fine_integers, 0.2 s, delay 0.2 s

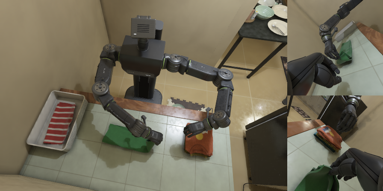R 536 184 957, 1 10 -99, 7 99 10, 0, tips 15 35 106, 19 45 106, 4 44 107, -11 38 103, -23 39 92. L 472 344 1012, 11 -24 -97, -40 88 -26, 6, tips 12 -30 104, 18 -48 105, 3 -49 105, -11 -49 102, -23 -51 92. Base. Camera 760 122 1909, -46 -7 -89, -18 98 2
53584,18446,95694,1044,31324,1623,0,1453,3529,10575,1934,4505,10641,424,4378,10722,-1102,3803,10265,-2328,3948,9174,47210,34359,101170,-6424,29929,-3984,590,1234,-3009,10446,1755,-4836,10515,319,-4882,10536,-1054,-4890,10227,-2343,-5115,9205,0,0,0

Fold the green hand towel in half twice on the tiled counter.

53619,20005,94260,1039,31316,1230,0,1559,6283,9379,1626,2801,9913,434,3355,10161,-1099,3792,10261,-2317,4025,9172,47219,34394,101151,-6425,29930,-3984,577,1233,-2990,10450,1754,-4839,10514,321,-4828,10549,-1051,-4903,10236,-2335,-5120,9204,-16,8,-1
